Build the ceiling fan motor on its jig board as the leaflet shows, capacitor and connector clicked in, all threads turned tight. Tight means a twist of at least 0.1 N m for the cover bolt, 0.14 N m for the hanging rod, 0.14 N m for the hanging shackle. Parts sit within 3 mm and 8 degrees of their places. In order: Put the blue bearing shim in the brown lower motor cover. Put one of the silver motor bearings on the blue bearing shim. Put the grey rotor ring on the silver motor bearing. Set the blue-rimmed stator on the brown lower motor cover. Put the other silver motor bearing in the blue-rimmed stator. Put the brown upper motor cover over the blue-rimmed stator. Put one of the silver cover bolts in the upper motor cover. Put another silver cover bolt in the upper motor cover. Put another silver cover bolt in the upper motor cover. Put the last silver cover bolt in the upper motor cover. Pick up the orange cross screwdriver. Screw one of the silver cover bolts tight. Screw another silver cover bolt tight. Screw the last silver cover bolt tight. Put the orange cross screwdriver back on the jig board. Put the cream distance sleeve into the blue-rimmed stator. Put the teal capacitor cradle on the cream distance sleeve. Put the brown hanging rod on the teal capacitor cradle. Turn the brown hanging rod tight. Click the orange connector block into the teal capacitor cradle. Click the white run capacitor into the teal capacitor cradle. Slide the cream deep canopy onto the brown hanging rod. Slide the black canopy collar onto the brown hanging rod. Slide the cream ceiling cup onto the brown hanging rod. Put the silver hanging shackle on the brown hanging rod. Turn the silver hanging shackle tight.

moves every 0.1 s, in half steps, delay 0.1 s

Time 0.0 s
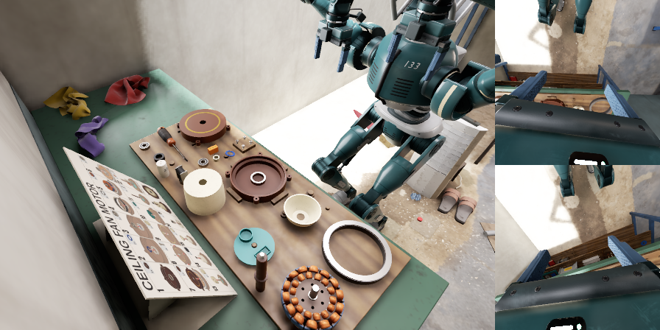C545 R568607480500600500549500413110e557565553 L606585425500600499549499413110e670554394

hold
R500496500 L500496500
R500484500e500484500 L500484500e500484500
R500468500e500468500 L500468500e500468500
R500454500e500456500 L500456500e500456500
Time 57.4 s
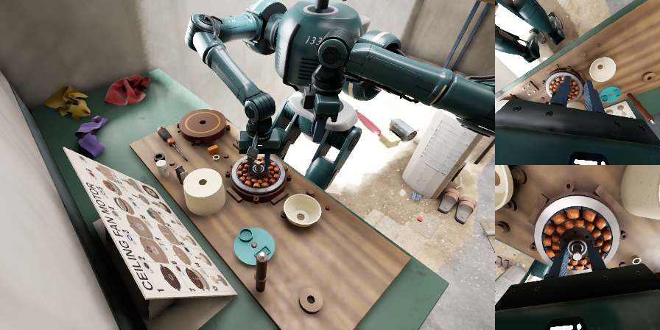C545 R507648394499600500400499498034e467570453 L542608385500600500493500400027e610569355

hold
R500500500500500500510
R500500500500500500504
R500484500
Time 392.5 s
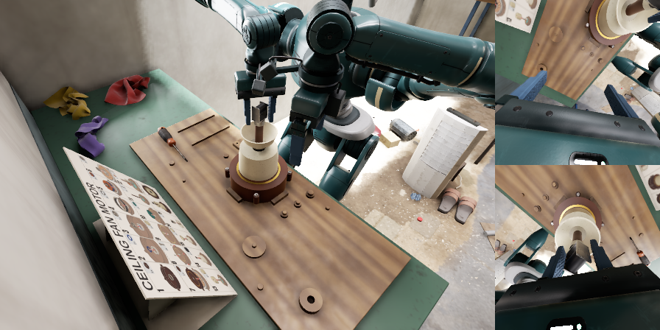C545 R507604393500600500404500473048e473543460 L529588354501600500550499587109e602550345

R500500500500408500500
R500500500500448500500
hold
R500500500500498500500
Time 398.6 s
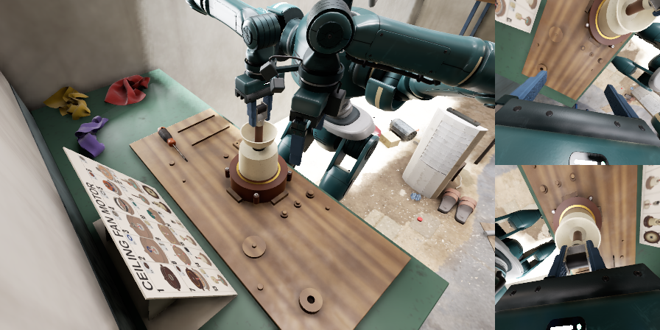C545 R507604393500600499414499449034e471546460 L529588354501600500550499587109e602550345

R500502502500610500500
R500502500500608498500
R500502500502608498500e524470506
R502502500502608498500
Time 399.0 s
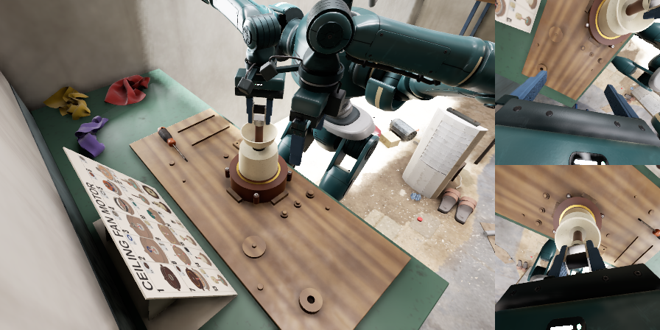C545 R506604393499600499403500525034e475540461 L529588354501600500550499587109e602550345

R502502500500608500500
R502502500500608500500
R502502500500608498500
R502502500500608498500
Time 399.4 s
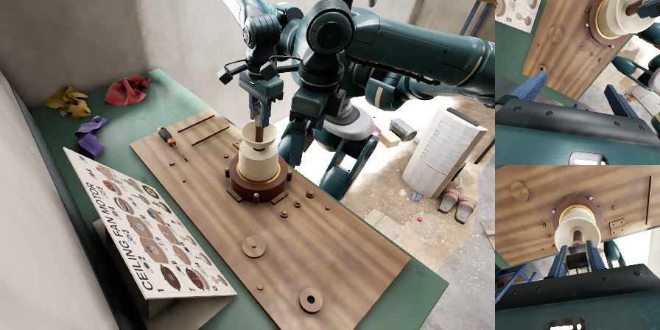C545 R506604393499600500449500586034e481533462 L529588354501600500550499587109e602550345

R502502498500610498500
R502502498500608498500e542470502
R502502498500608498500
R502502500500592500500
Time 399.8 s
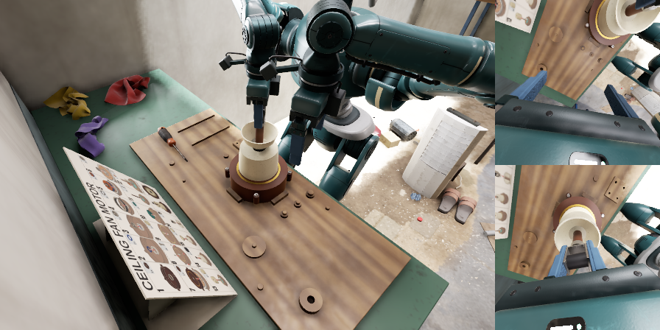C545 R507604393500600500525500597034e488527463 L529588354501600500550499587109e602550345

R500502500500552500500
hold
R500502500500502500500
hold
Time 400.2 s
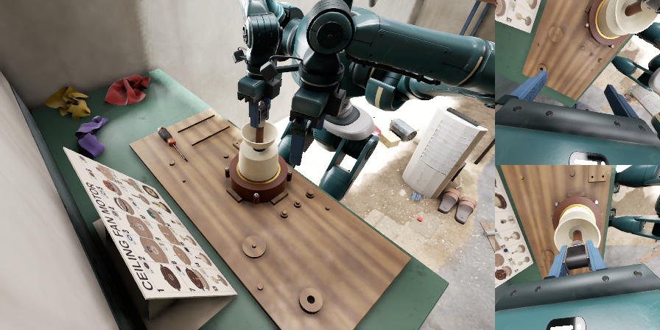C545 R507604393500600500563500578034e493524463 L529588354501600500550499587109e602550345

hold
R500502498500498500514
hold
hold
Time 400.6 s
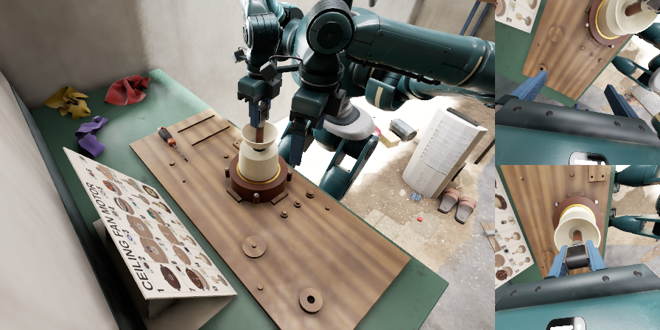C545 R507604393500600500563500577036e494524463 L529588354501600500550499587109e602550345

hold
R500498500500484500500
R500498500500444500500
R500500500500408500500
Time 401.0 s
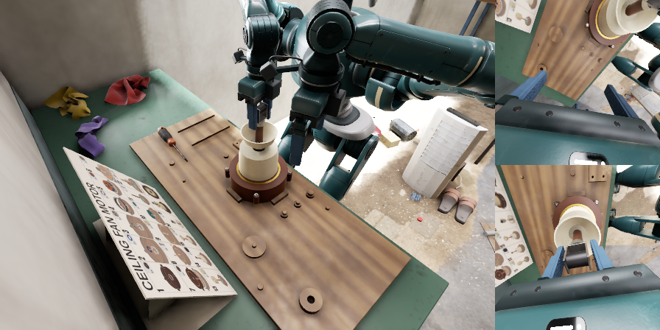C545 R507604393500600500560500580048e493525463 L529588354501600500550499587109e602550345

R498500502500392500500
R498500502500392500500
R500500500500392500500
R500500500500392500500
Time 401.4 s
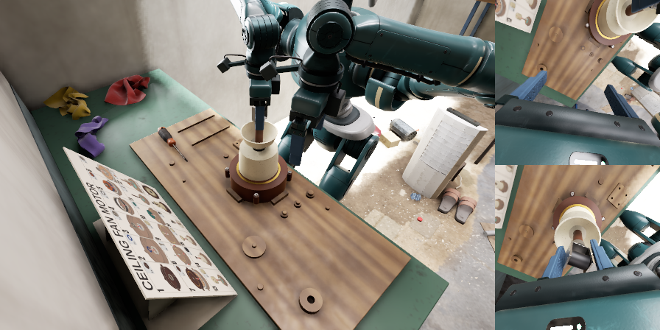C545 R507604393500600500493500600048e485530463 L529588354501600500550499587109e602550345

R500500500498392500500e472528496
R500500500498392500500
R500500500500390500500
R500500500500392500500
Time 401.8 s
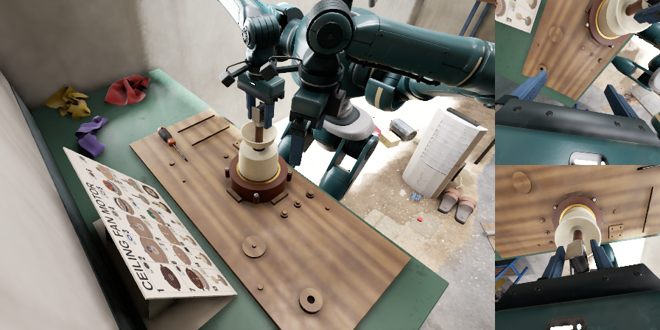C545 R507604393500600500424500565048e478536462 L529588354501600500550499587109e602550345

R500502500500392500500e478526494
R500500500500392500500
R500500500500392500500
R500502500500392500500
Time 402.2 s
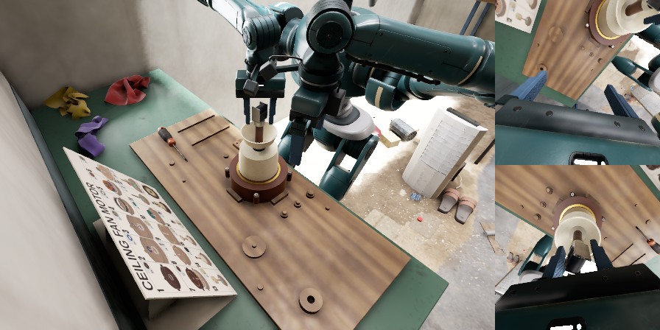C545 R507604393500600500400500492048e473542460 L529587354501600500550499587109e602550345

R500502500500392500500
R500500500500408500500e490520496
R500500500498448500500
R500500500500484500500
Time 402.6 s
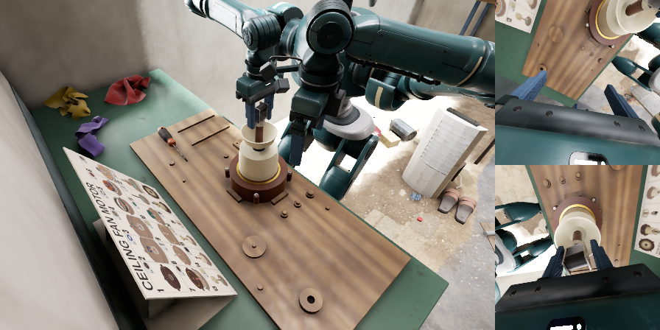C545 R507604393500600500432500427048e470548459 L529588354501600500550499587109e602550345

hold
R500500500500500500481
hold
hold
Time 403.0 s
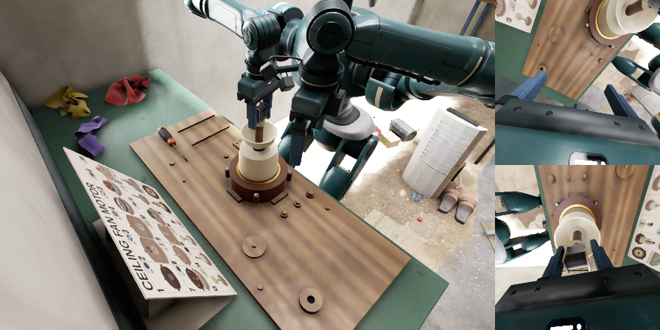C545 R507604393500600500437500422044e470549459 L529588354501600500550499587109e602550345

hold
hold
hold
R500500500500516500494
R500500500500556500500
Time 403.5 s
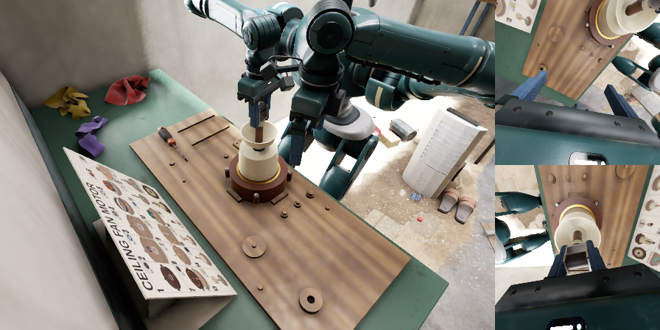C545 R507604393500600500437500422034e470549459 L529588354501600500550499587109e602550345

R500500500500592500500
R500500500500608500500e516470508
R500500500500608500500
R500500500500610500500
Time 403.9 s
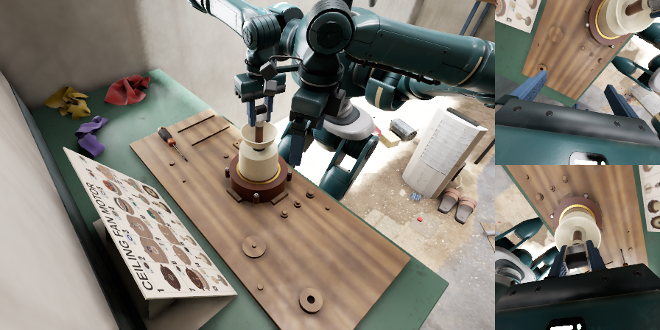C545 R507604393500600500406500467034e472545460 L529588354501600500550499587109e602550345

R500500500500610500500
R500500500500610498500e524468506
R500500500500608498500
R502500500502608500500
